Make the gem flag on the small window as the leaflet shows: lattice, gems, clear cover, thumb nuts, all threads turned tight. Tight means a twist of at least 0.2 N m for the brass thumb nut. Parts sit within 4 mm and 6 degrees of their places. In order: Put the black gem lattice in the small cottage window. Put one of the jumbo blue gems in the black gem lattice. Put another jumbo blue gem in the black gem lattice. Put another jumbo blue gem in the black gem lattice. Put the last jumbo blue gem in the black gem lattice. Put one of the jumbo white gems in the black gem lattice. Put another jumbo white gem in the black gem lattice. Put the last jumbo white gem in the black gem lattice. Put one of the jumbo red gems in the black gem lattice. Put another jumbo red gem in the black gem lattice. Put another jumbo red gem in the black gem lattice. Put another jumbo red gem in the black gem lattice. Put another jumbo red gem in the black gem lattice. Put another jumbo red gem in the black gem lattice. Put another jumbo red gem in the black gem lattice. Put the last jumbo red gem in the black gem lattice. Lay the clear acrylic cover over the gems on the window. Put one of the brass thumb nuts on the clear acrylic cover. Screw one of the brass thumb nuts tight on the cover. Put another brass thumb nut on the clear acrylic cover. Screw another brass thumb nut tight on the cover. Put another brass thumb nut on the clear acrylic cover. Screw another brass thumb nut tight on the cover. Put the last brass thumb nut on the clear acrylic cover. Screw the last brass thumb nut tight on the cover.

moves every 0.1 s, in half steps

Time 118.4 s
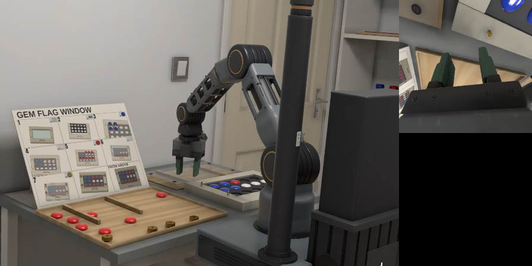C510 R497617728501600500594500467043e534520668

R414524445500540500500
R431536456500524500500
R453538469499512502500
R469530482
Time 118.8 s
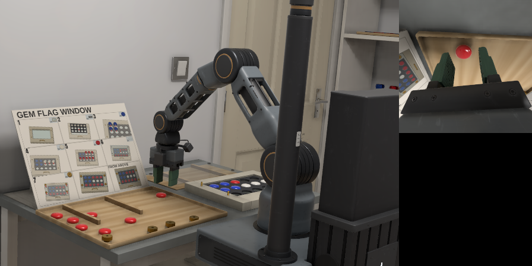C510 R481623718501600500585499448043e526524666

R485518490
hold
hold
hold
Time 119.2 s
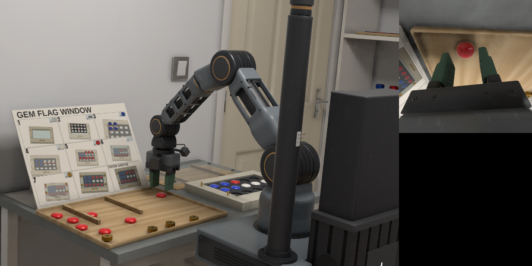C510 R479626717500600500585500448043e524525666

R499512502
R499524502
R500530500
R500524500
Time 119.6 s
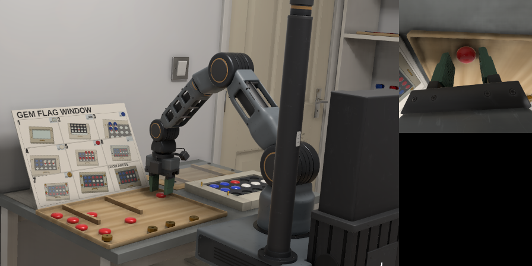C510 R479630717500600500585500448043e523527668

R501514498
R500504500
hold
R500500500500500500483
hold
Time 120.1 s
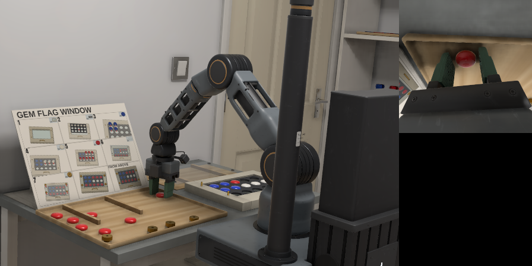C510 R479632717500600500585500448043e522527668

hold
hold
hold
hold
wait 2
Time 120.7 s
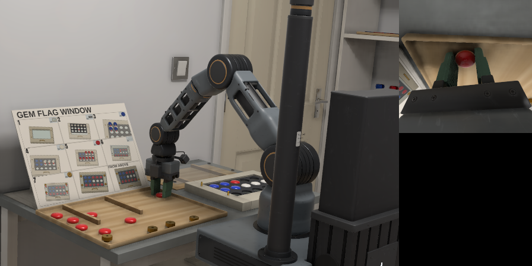C510 R479632717500600500585500448031e522527668

R500484500
R501464503
R508440506500502500500
R520432513
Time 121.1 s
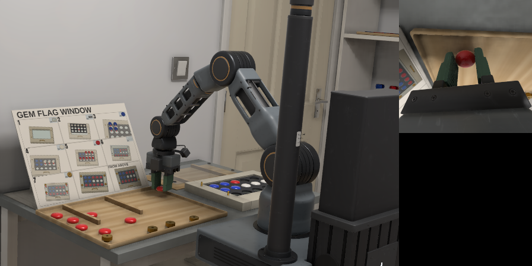C510 R480624718500600500585500447031e525524666

R550446533500506500500
R579468555500510500500
R599486568500512500500
R605496570500512500500
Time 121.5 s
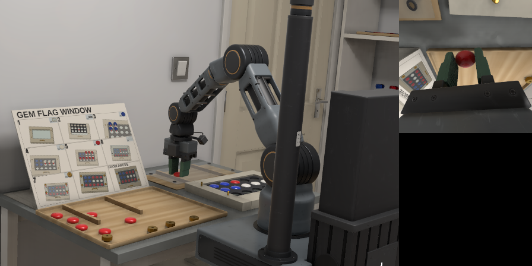C510 R495616728499600500582500442031e534520668

R607500571501512498500
R607500574501512498500
R607500574500512500500
R608502572500512500500
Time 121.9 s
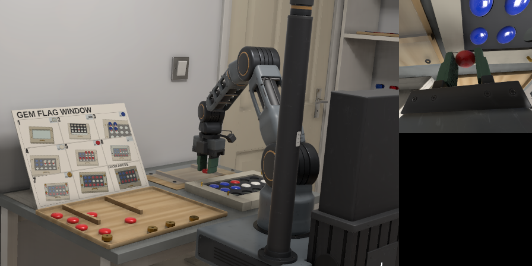C510 R518616743499600500576500435031e543522675

R609502575501512498500
R606502572501512498500
R596508566501510498500
R582516557500508500500
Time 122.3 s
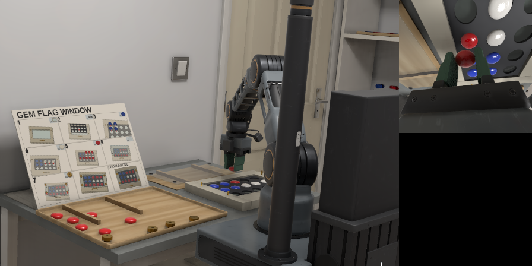C510 R541617758500600500570500429031e552528683

R559520541
R535520523501502498500
R515514510
hold
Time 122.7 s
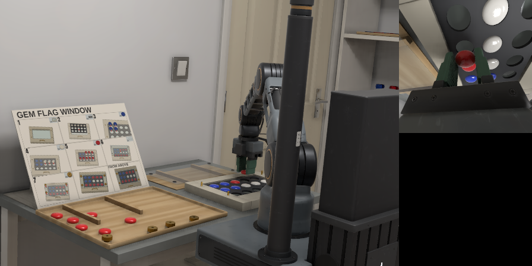C510 R550621763500600500569500427031e556533688

R500500500
hold
R500502500
R499514502
R497526501
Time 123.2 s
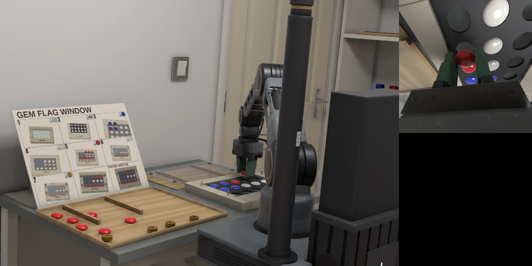C510 R550622764500600500569500427031e556534688

R497528501
R498524499500500500510
R500512500500500500505
R500504500
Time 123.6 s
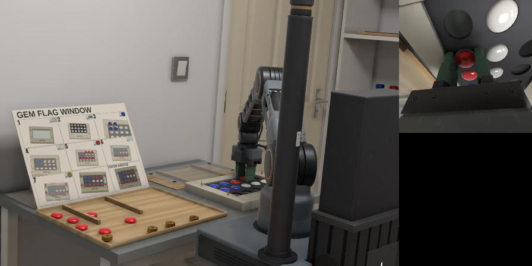C510 R550627764500600500569500427032e556536690

R500500500
hold
hold
hold
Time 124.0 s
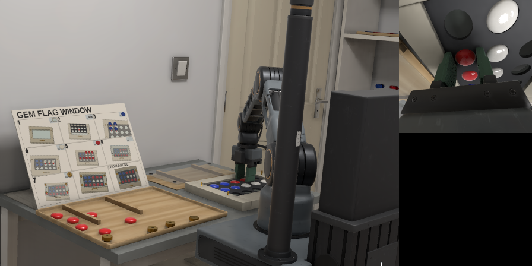C510 R550627764500600500569500427036e556536690

hold
hold
hold
R498484499
R496466495500498500500
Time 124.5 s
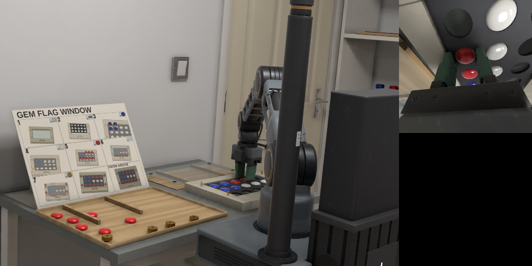C510 R550625763500600500569500427036e556535689

R482452476500492500500
R466450453499486502500
R443466426500480500500
R429488408500474500507
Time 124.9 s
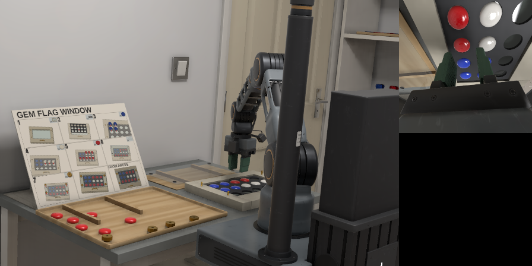C510 R541617752500600500577500436036e553525681

R423498399500470500500
R422498398499470502500
R422500398497470501500
R421500395498470499500
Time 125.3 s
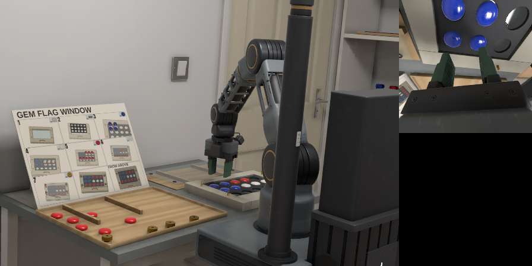C510 R523617730500600500589500455043e547516668

R421500395500470500500
R422500398499470502500
R422500398499470502500
R420500396499470502500
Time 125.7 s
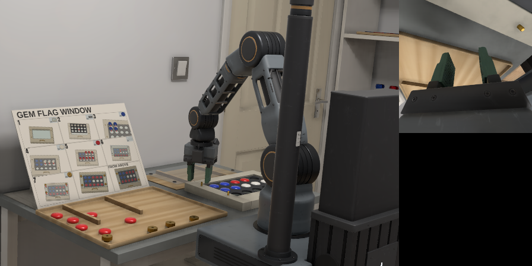C510 R506616708500600501597500476043e542511656

R420500396498470499500
R420500396498468499500
R422500398499470502500
R422500398499470502500
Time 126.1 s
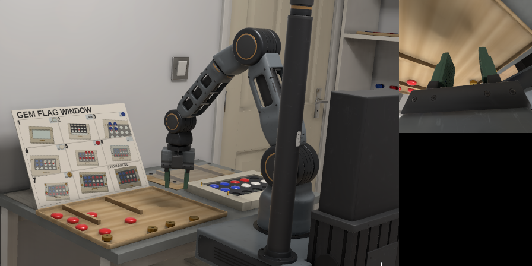C510 R489616686500600501600500498043e537509647

R420500396499470502500
R419502398499470502500
R422506400497472501500
R426512405498474499500
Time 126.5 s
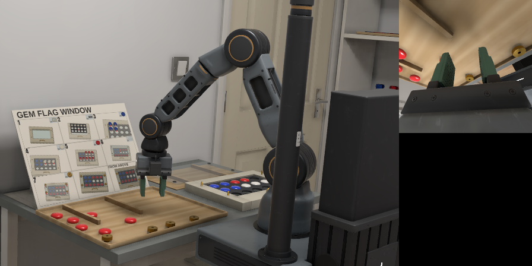C510 R472617665500600500598500519043e530510640

R438524420500482500500
R449536435499490502500
R464538457
R474530473499498502500
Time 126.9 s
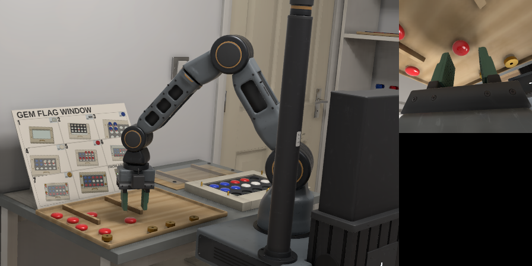C510 R462624652500600500597500526043e521514636

R489516488
R496506495
hold
R500500500
R499502502
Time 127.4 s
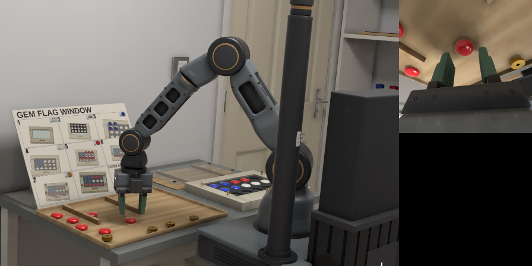C510 R461625651500600500596500527043e519515636

R498512503
R497526505
R497530505
R498526503
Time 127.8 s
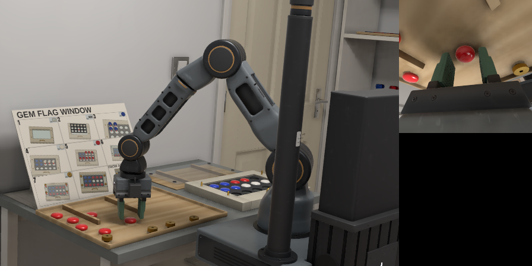C510 R461630652500600500596500526043e516517637

R500514500
hold
hold
R500500500500500500483
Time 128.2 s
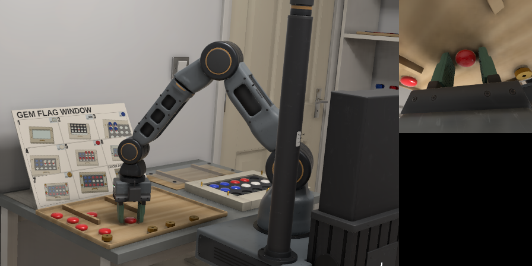C510 R461632652500600500596500527043e515518637

hold
hold
hold
hold
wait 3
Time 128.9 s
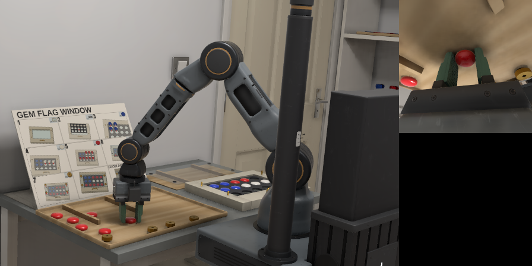C510 R461632652500600500596500526031e515518637

R500484500
R501464503
R506442509
R516432520498498499500
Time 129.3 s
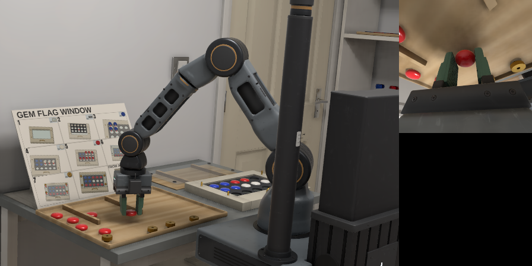C510 R461625653499600500596500527031e519515637

R537446546498496499500
R560468573500492500500
R575486593500490500500
R580494601501490498500
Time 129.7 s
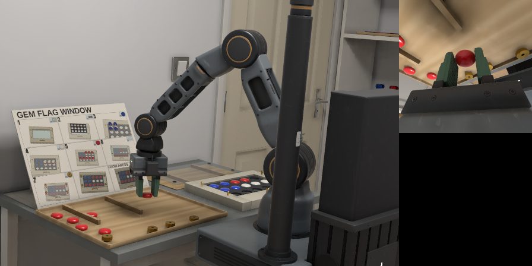C510 R473616667499600499595501532031e530510640

R581500602501490498500
R583502603501488498500
R583500603501488498500
R583500603501490498500
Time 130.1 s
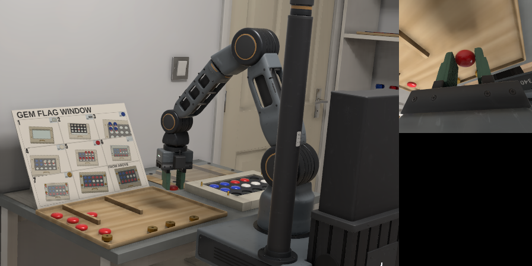C510 R490616688500600499592501539031e537509647

R581502602503490499500
R580502604503488499500
R582500605501488498500
R582500605500490500500
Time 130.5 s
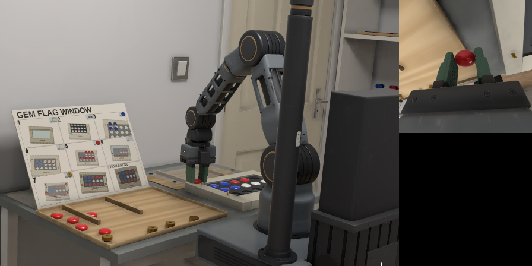C510 R508616710500600499589500547031e542510656

R582502605500490500500
R582502605501488498500
R583502606501488498500
R583502606503490499500
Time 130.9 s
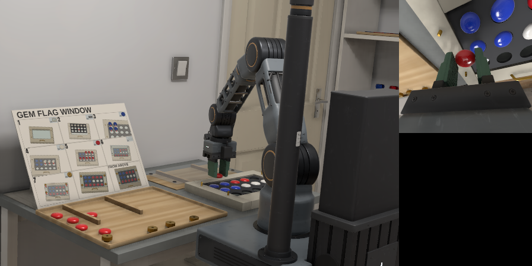C510 R526616732500600499584501554031e547516668

R582502605503490499500
R582502605501488498500
R582502605501488498500
R580502601500490500500
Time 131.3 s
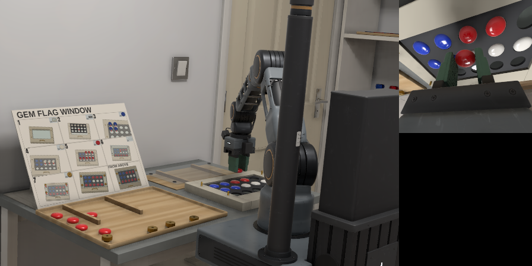C510 R544616754500600499580500560031e554525681

R573508592502492501500
R562518580503494499500
R543524558501496498500
R526522537
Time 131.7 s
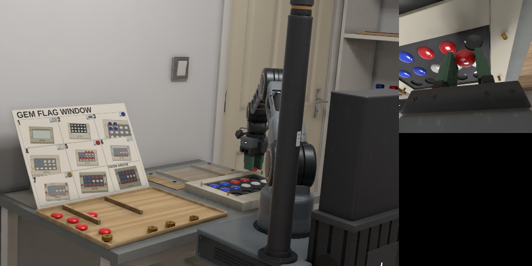C510 R558619770500600499577501564031e559538691

R512514518
hold
hold
hold
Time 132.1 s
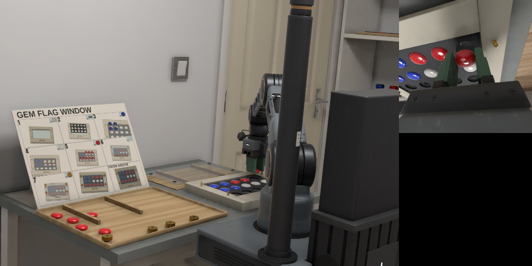C510 R559621772500600499577500564031e560541693

R500514500502498501500
R499528497
R499530497
R500524500500500500510
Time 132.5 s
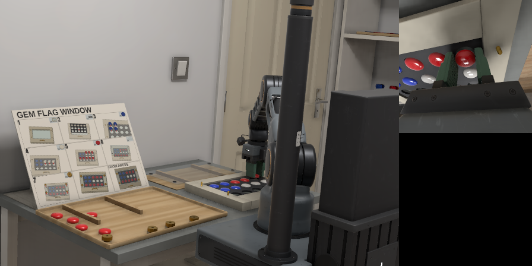C510 R559626772500600500576500565031e560542694

R500514500500500500505
hold
hold
hold
hold
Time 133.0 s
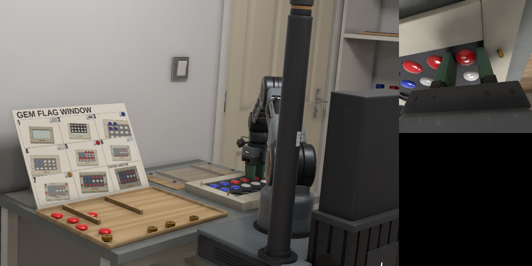C510 R559627772500600500576500565036e560543694

R498484499
R496466495
R484452477
R468450455
